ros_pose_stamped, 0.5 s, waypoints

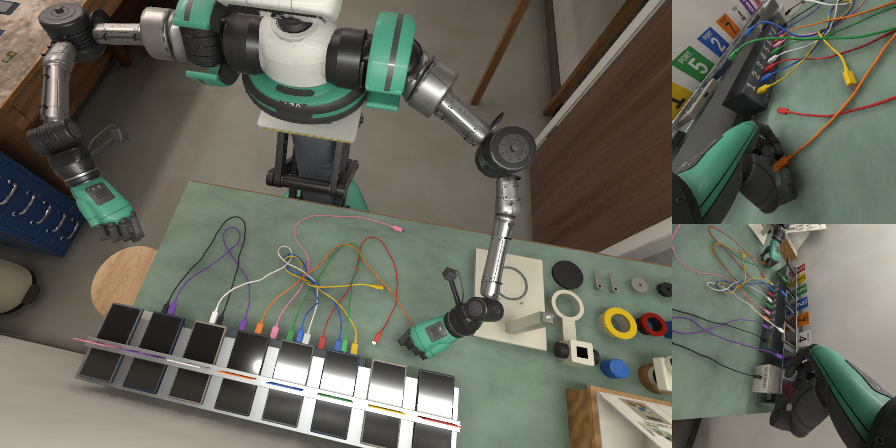R 483 -288 234, 34 -15 -93, 42 91 0, 15, tips 17 26 106, 18 68 108, 6 43 74, -10 40 66, -22 39 60. L 535 396 -4, 8 1 -100, -52 85 -3, 11, tips 17 -29 106, 17 -66 107, 6 -44 74, -10 -40 66, -22 -39 59. Base. Camera 672 218 909, -41 -9 -91, -20 98 0
right_pose: {position: {x: 0.4829, y: -0.2878, z: 0.2343}, orientation: {x: 0.212, y: 0.958, z: -0.039, w: 0.188}}
right_gripper: {position: 0.0146}
right_thumb: {thumb_x: 0.0171, thumb_y: 0.0262, thumb_z: 0.1062}
right_index: {index_x: 0.0177, index_y: 0.0680, index_z: 0.1077}
right_middle: {middle_x: 0.0063, middle_y: 0.0435, middle_z: 0.0741}
right_ring: {ring_x: -0.0099, ring_y: 0.0401, ring_z: 0.0660}
right_little: {little_x: -0.0216, little_y: 0.0392, little_z: 0.0596}
left_pose: {position: {x: 0.5350, y: 0.3959, z: -0.0042}, orientation: {x: -0.270, y: 0.962, z: -0.006, w: 0.042}}
left_gripper: {position: 0.0110}
left_thumb: {thumb_x: 0.0173, thumb_y: -0.0287, thumb_z: 0.1060}
left_index: {index_x: 0.0174, index_y: -0.0659, index_z: 0.1075}
left_middle: {middle_x: 0.0062, middle_y: -0.0435, middle_z: 0.0744}
left_ring: {ring_x: -0.0099, ring_y: -0.0400, ring_z: 0.0659}
left_little: {little_x: -0.0216, little_y: -0.0394, little_z: 0.0594}
base: {forward: 0.0000, left: 0.0000, turn_left: 0.000}

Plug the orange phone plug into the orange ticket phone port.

right_pose: {position: {x: 0.4838, y: -0.2871, z: 0.2339}, orientation: {x: 0.212, y: 0.958, z: -0.039, w: 0.188}}
right_gripper: {position: 0.0147}
right_thumb: {thumb_x: 0.0178, thumb_y: 0.0259, thumb_z: 0.1059}
right_index: {index_x: 0.0177, index_y: 0.0681, index_z: 0.1076}
right_middle: {middle_x: 0.0063, middle_y: 0.0436, middle_z: 0.0740}
right_ring: {ring_x: -0.0100, ring_y: 0.0401, ring_z: 0.0654}
right_little: {little_x: -0.0211, little_y: 0.0390, little_z: 0.0593}
left_pose: {position: {x: 0.5342, y: 0.3960, z: -0.0066}, orientation: {x: -0.270, y: 0.962, z: -0.005, w: 0.041}}
left_gripper: {position: 0.0027}
left_thumb: {thumb_x: 0.0173, thumb_y: -0.0337, thumb_z: 0.1060}
left_index: {index_x: 0.0179, index_y: -0.0584, index_z: 0.1082}
left_middle: {middle_x: 0.0061, middle_y: -0.0435, middle_z: 0.0745}
left_ring: {ring_x: -0.0099, ring_y: -0.0402, ring_z: 0.0656}
left_little: {little_x: -0.0216, little_y: -0.0395, little_z: 0.0589}
base: {forward: -0.0001, left: -0.0001, turn_left: 0.000}
